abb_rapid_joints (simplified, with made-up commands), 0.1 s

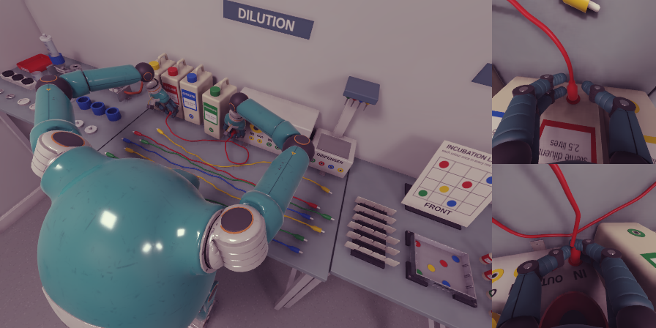R joints 92 31 -74 77 77 -70 -23, 568 28 49, 24 19 -95, -2 98 20, 2, tips 0 -11 143, 12 1 144, -12 14 146. L joints 69 75 -60 89 87 -67 -60, 560 353 50, 26 -13 -96, 1 99 -13, 22, tips 0 20 146, 12 -19 147, -12 -19 146. Torso joints 471. Base. Camera -150 -293 784, 61 20 -76, 41 -91 8
T_ROB_R: MoveAbsJ [92.2,30.5,-73.8,77.3,76.9,-70.3,-22.6], v10, fine, tool0;
T_ROB_R: g_MoveTo 1.6;
T_ROB_R: Set_thumb [0.0,-11.3,143.1];
T_ROB_R: Set_index [11.5,0.8,143.5];
T_ROB_R: Set_middle [-11.5,14.0,146.4];
T_ROB_L: MoveAbsJ [69.5,74.9,-59.5,88.7,87.5,-67.5,-60.3], v10, fine, tool0;
T_ROB_L: g_MoveTo 22.4;
T_ROB_L: Set_thumb [0.0,20.5,145.6];
T_ROB_L: Set_index [11.5,-19.2,146.6];
T_ROB_L: Set_middle [-11.5,-18.8,146.4];
Set_torso [470.9];
Set_base [0.0,0.0,0.0];

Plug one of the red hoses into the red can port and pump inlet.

T_ROB_R: MoveAbsJ [92.2,30.5,-73.8,77.2,77.1,-70.4,-22.7], v10, fine, tool0;
T_ROB_R: g_MoveTo 0.0;
T_ROB_R: Set_thumb [0.0,17.7,125.1];
T_ROB_R: Set_index [11.5,-17.9,131.9];
T_ROB_R: Set_middle [-11.5,-14.0,132.4];
T_ROB_L: MoveAbsJ [69.5,74.9,-59.5,88.8,87.5,-67.5,-60.3], v10, fine, tool0;
T_ROB_L: g_MoveTo 20.1;
T_ROB_L: Set_thumb [0.0,19.7,145.6];
T_ROB_L: Set_index [11.5,-18.4,146.7];
T_ROB_L: Set_middle [-11.5,-17.7,146.4];
Set_base [0.1,0.0,0.0];
